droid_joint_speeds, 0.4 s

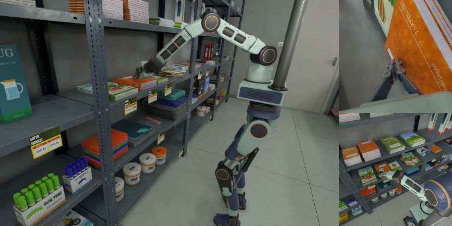R joints -38 60 -12 76 91 -40 41, 775 210 1001, 83 -34 -43, -39 17 -90, 0. Torso joints 422. Base. Camera -66 1200 1263, 45 -81 -38, -86 -51 5

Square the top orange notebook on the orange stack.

[-0.04, -0.02, -0.01, 0.09, -0.04, -0.01, 0.09, 1.00, 0.000, 0.000, 0.000, 0.000]
